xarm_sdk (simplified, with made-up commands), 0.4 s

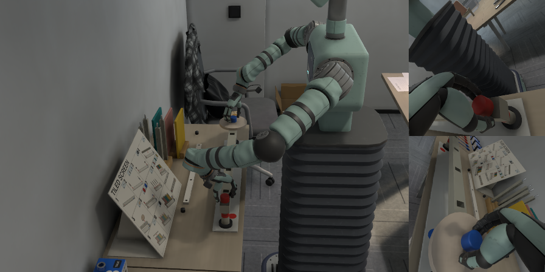R 362 -283 144, 0 -2 -100, 66 75 -1, 43, tips 13 11 104, 18 67 105, 4 67 105. L 364 289 133, 0 0 -100, 83 56 0, 42, tips 13 -12 104, 18 -67 105, 4 -67 106. Base. Camera 253 1640 1146, 11 -86 -49, -99 -10 -4
right.set_servo_cartesian([361.8, -283.1, 144.4, -179.2, 0.6, 138.8])
right.set_gripper_position(453)
right.move_thumb(12.6, 11.2, 104.4)
right.move_index(17.7, 66.7, 105.2)
right.move_middle(3.6, 66.9, 105.2)
left.set_servo_cartesian([363.6, 289.2, 133.0, 179.8, -0.1, 124.2])
left.set_gripper_position(446)
left.move_thumb(12.7, -11.8, 104.4)
left.move_index(18.2, -66.6, 105.4)
left.move_middle(3.6, -66.7, 105.8)
base.move(0.0, 0.0, 0.0)

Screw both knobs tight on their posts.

right.set_servo_cartesian([362.5, -283.2, 145.9, -179.9, -0.1, 185.8])
right.set_gripper_position(458)
right.move_thumb(12.6, 11.0, 104.4)
right.move_index(18.2, 66.5, 105.1)
right.move_middle(3.6, 67.0, 105.1)
left.set_servo_cartesian([362.9, 288.0, 132.4, 180.0, 0.2, 170.9])
left.set_gripper_position(447)
left.move_thumb(12.7, -11.3, 104.4)
left.move_index(18.3, -66.8, 105.4)
left.move_middle(3.6, -66.9, 105.8)
base.move(0.0, -0.1, 0.0)
